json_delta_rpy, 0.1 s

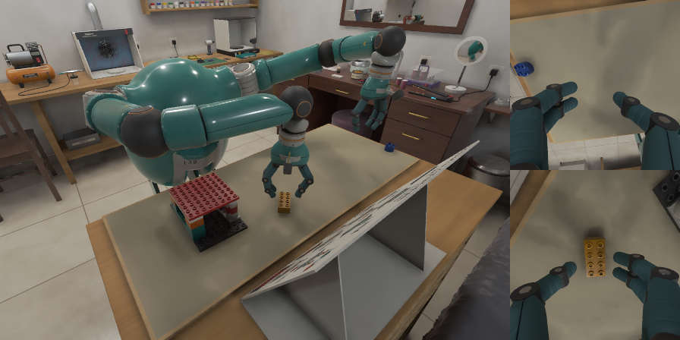R 510 52 908, -3 -3 -100, -71 -70 4, 48, tips 0 -33 145, 12 32 146, -12 32 147. L 503 387 993, -5 -4 -100, -18 -98 5, 47, tips 0 33 145, 12 -31 147, -12 -31 146. Base. Camera 886 -332 1334, -66 50 -56, 62 79 -2

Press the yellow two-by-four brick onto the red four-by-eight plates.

{"left": {"position": {"x": 4.8, "y": 24.8, "z": -3.0}, "rotation": {"roll": 0.6, "pitch": -0.4, "yaw": 1.5}}}
